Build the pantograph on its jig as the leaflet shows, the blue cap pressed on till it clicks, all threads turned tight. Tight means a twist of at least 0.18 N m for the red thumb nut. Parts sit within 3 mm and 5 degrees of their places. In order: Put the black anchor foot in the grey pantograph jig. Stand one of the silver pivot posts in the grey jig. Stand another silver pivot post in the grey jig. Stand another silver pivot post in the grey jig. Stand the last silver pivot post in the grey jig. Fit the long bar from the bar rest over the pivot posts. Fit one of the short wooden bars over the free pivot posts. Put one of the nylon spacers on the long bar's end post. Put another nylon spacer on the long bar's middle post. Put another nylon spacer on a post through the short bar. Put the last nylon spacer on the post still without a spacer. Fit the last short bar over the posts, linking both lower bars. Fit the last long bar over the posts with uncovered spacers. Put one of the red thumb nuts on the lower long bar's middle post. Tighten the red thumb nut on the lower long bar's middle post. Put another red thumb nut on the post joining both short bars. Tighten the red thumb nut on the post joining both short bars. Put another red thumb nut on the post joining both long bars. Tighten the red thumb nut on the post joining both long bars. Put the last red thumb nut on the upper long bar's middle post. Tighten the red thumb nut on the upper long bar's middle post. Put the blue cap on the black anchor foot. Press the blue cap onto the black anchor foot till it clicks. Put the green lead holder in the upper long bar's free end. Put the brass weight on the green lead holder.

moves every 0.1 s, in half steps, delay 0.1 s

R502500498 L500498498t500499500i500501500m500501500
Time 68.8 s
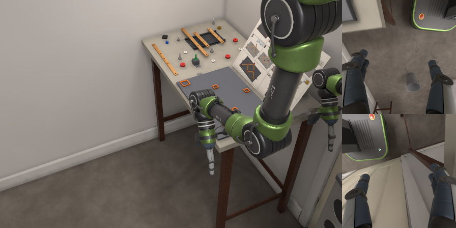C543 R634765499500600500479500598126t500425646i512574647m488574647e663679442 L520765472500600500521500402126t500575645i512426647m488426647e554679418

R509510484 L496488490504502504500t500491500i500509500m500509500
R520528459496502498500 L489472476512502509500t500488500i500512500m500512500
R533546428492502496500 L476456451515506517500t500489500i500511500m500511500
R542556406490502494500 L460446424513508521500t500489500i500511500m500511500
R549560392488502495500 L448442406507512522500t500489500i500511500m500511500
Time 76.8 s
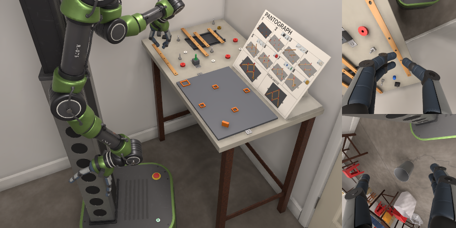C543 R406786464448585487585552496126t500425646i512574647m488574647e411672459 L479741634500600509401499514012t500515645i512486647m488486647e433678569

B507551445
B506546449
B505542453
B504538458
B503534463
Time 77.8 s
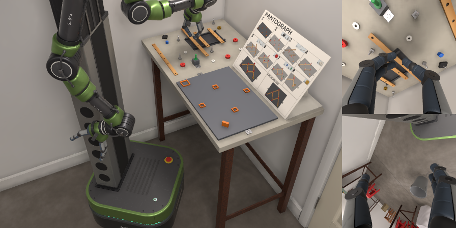C543 R397786507447585502581552473126t500425646i512574647m488574647e401672501 L514741651502600508409499541012t500515645i512486647m488486647e452678601

hold
hold
L494496498
L477486513502500498500
L455476532504500498500
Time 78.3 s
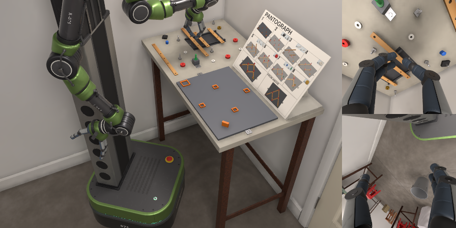C543 R397786508447585503581552472126t500425646i512574647m488574647e401672502 L514741651503600509409499542012t500515645i512486647m488486647e452678601

L425472556502502498500
L397474573498502502500
L382476584
L378478584500502502500
L391482573502502502500
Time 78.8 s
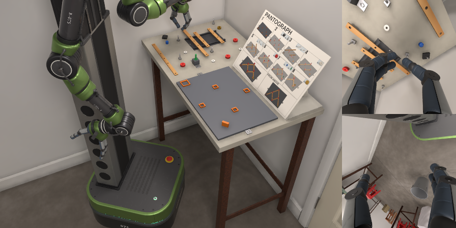C543 R397786508447585503581552472126t500425646i512574647m488574647e401672502 L493735667504600508410500543012t500515645i512486647m488486647e450677590

L411486560
L446492539
hold
hold
hold
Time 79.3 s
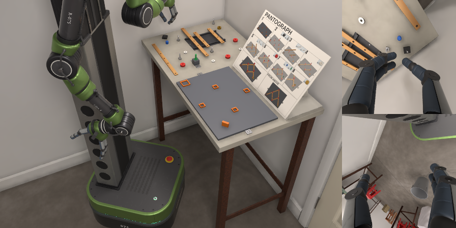C543 R397786508447585503581552472126t500425646i512574647m488574647e401672502 L481733675503600508410499543012t500515645i512486647m488486647e455676587

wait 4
L502500500
hold
hold
hold
L495528520506500498500
L488556541512500493500
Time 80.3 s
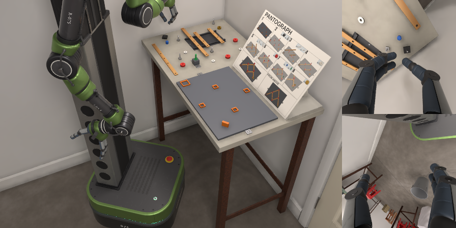C543 R397786508447585503581552472126t500425646i512574647m488574647e401672502 L481733675503600509410499543012t500515645i512486647m488486647e455677587

L484576553516500493500
L484574549518500493500
L490552533512500495500
hold
hold
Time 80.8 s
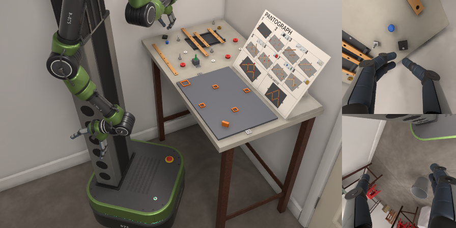C543 R397786508447585503581552472126t500425646i512574647m488574647e401672502 L479747685507598518410499543012t500515645i512486647m488486647e458677589

L500500500
hold
L498502500
L494518502
L490534502502500500500
L488542503
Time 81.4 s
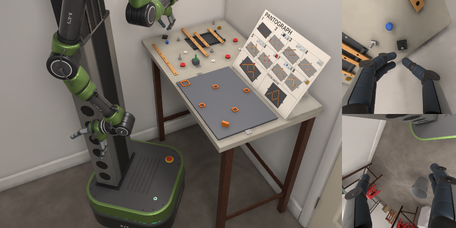C543 R397786508447585503581552472126t500425646i512574647m488574647e401672502 L478748685507598519410499543012t500515645i512486647m488486647e458677589

L490540500
L494532500
L496524500
L498516500
L500510500
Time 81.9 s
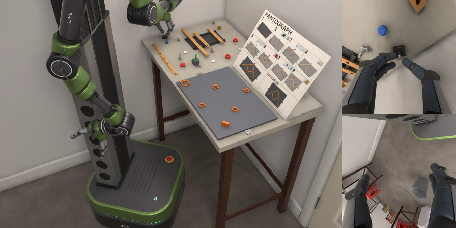C543 R397786508447585503581552472126t500425646i512574647m488574647e401672502 L476757686508598520410498543012t500515645i512486647m488486647e459678590

L500508500
L500508500
hold
hold
hold
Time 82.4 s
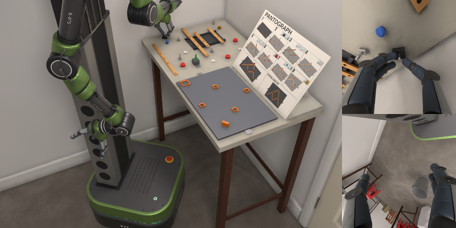C543 R397786508447585503581552472126t500425646i512574647m488574647e401672502 L476758686508598520410498543011t500515645i512487646m488486647e459678590

L500502500i500499501
L500500500t500496500i500503501m500504500
Li500504500m500505500
Lt500496500i500505500m500505500
Lt500495500i500505500m500505500
Li500505500m500505500
Lt500495500i500504500m500505500
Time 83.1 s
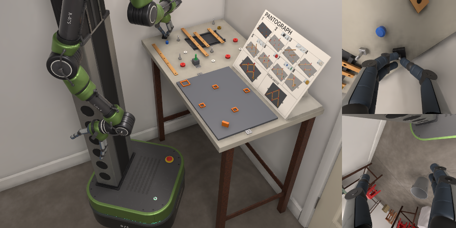C543 R397786508447585503581552472126t500425646i512574647m488574647e401672502 L476758686508598520410498543000t500510645i512492647m488492647e459678590

Lt500499499i500501499m500501499
Lt500496498i500503499m500502499
L500500500t500497498
L500496500t500496498i500504499m500502499
L500490500
L500480500
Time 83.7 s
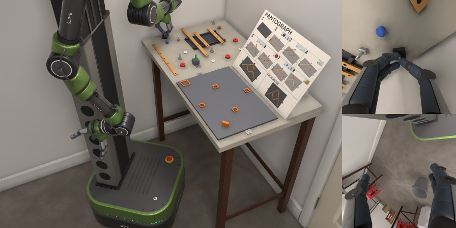C543 R397786508447585503581552472126t500425646i512574647m488574647e401672502 L476758686508598520410498543000t500508645i512492647m488496646e459678590

L500470498t500497499
L500462498i500504498
L500456500
L500458500
L500464500
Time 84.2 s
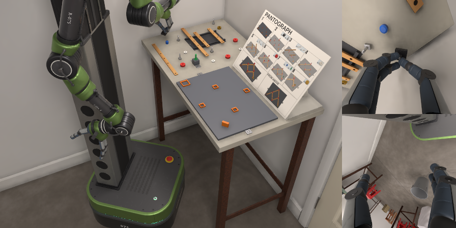C543 R397786508447585503581552472126t500425646i512574647m488574647e401672502 L476752686508598520410498543000t500508644i512492646m488496645e459677589

L500478500
L500490500
hold
hold
L514474491498502500500
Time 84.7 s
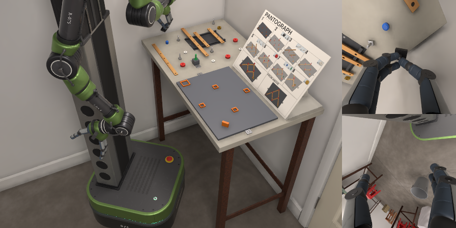C543 R397786508447585503581552472126t500425646i512574647m488574647e401672502 L476747686508598520410498543000t500508644i512492646m488496645e458677588

L531450477496506500500
L566452451494512500500
L597472427490518500500
L618490412488522503500
L626498408488524501500
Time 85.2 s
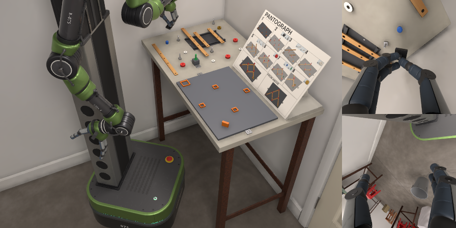C543 R397786508447585503581552472126t500425646i512574647m488574647e401672502 L489739676508598515413499550000t500508644i512492646m488496645e451676588

L624500402486524501500
L617502396486526499500
L603500385484526499500
L586500372484528499500
L561500359484528499500
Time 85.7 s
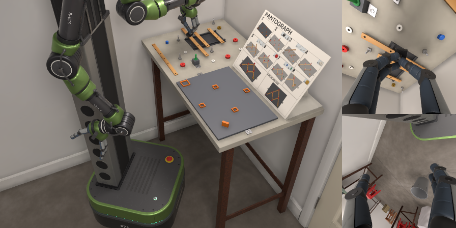C543 R397786508447585503581552472126t500425646i512574647m488574647e401672502 L514739653509600504425504565000t500508644i512492646m488496645e447677599

L539500350484528497500t500498500i500505498
L511502345484528497500
L489500344484528495500
L469502347484526493500
L459502348485524489500
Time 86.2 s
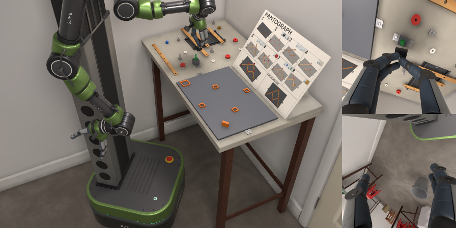C543 R397786508447584503581552472126t500425646i512574647m488574647e401672502 L520739622510599493439511578000t500508645i512493646m488496645e439676606

L453504350484524491500
L453508356484524493500
L463532384488518499500
L474556417492512504500
L488560455
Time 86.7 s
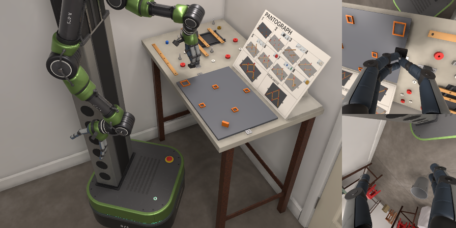C543 R397786508447585503581552472126t500425646i512574647m488574647e401672502 L510742589513597482455522587000t500508645i512493646m488496645e437673625

L495544480
L500524494
hold
L500502500
hold
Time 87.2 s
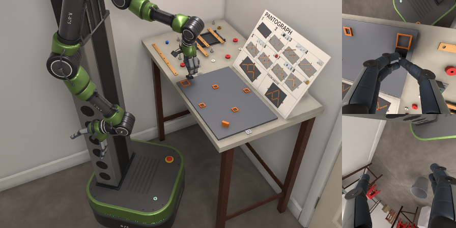C543 R397786508447585503581552472126t500425646i512574647m488574647e401672502 L509750584511597480456523587000t500508645i512493646m488496645e439674625

hold
hold
L484508491
L469518481
L465522480
L475520485500498500500
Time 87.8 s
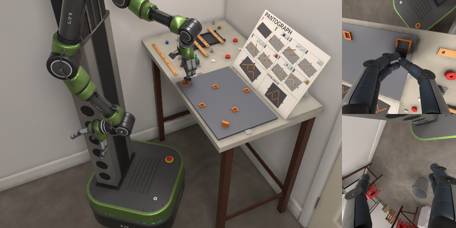C543 R397786508447585503581552472126t500425646i512574647m488574647e401672502 L505752582511597480456523587000t500508645i512493646m488496645e439673628

L488514493
L496510498
L500506502
L502504506
L502502506
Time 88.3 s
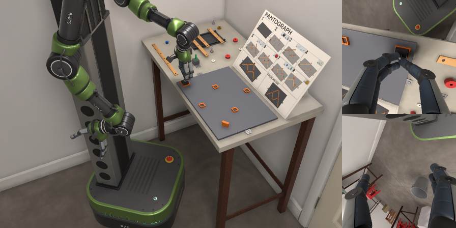C543 R397786508447585503581552472126t500425646i512574647m488574647e401672502 L503755581511597480455523586000t500508645i512493646m488496645e440673629

L502502506502502500500
L500502502508500498500
L500504498514500495500
L498506492518500495500
L498508490518500493500
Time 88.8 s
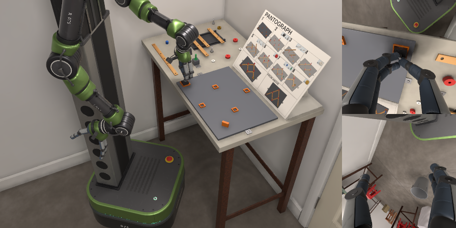C543 R397786508447585503581552472126t500425646i512574647m488574647e401672502 L503755582513598487456518588000t500508645i512493646m488496645e442674629

L498506494514500495500
hold
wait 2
Li500504498
Lt500499500i500501500
Lt500501500i500499500m500499500
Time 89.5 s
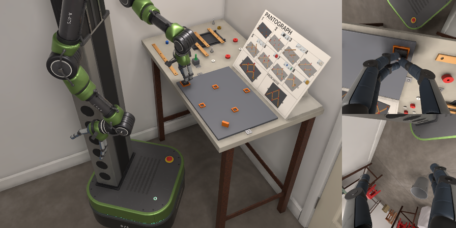C543 R397786508447585503581552472126t500425646i512574647m488574647e401672502 L503756581515599493456513589000t500507645i512492646m488496645e445675630

Lt500503500i500498500m500497500
Lt500504500i500497500m500496500
Lt500505500i500496500m500495500
Lt500509501i500493500m500491501
Lt500510501i500495500m500492501
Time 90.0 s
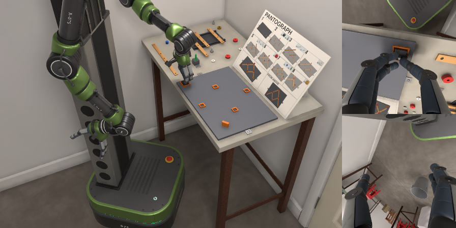C543 R397786508447585503581552472126t500425646i512574647m488574647e401672502 L503756581515599493456514589005t500511645i512487647m488491645e445675630

Lt500510501
Lt500509501
Lt500503500m500498500
L500494500t500498500
L500488498t500496500
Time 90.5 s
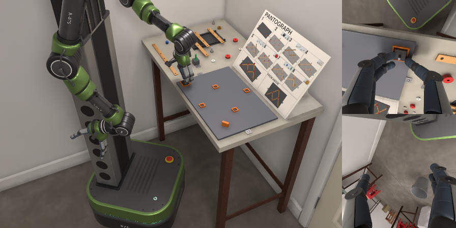C543 R397786508447585503581552472126t500425646i512574647m488574647e401672502 L503756581515599493456513589019t500520645i512484647m488485646e445675630

L500478500
L502470502498500498500t500499500i500499500m500499500
L507452514496498494500
L515440531493492488500
L535450568498482490500
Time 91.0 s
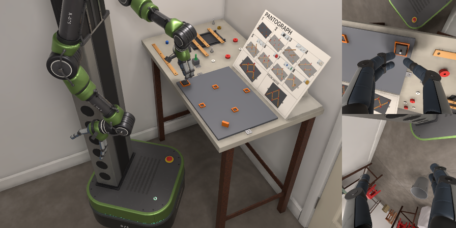C543 R397786508447584503581552472126t500425646i512574647m488574647e401672502 L504748583518598491455517588017t500518646i512484647m488483646e441673632

L555470602502474494500
L568488623506470502500
L572496631508468508500
L572500633508466510500
L572500635506466510500
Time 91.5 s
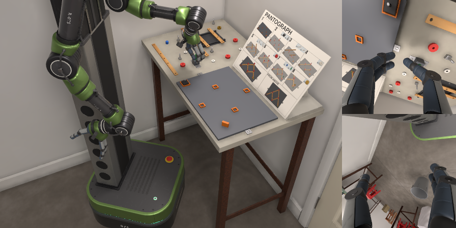C543 R397786508447585503581552472126t500425646i512574647m488574647e401672502 L517744606519598496439515578017t500518646i512483647m488483646e434673619

L569502639506466506500
L565500641506466504500
L559500643506466500500
L555500644506466500500
L547500644506466498500
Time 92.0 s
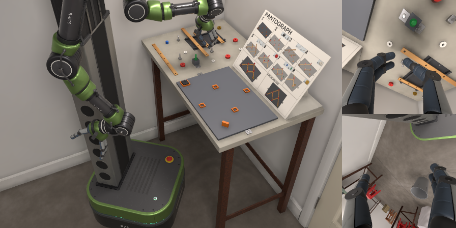C543 R397786508447585503581552472126t500425646i512574647m488574647e401672502 L532744640516599504419511558017t500518646i512483647m488483646e455679605

L541500646506464498500
L535498649506466498500
L531498651506466498500
L525498651506466496500
L521500651506466496500
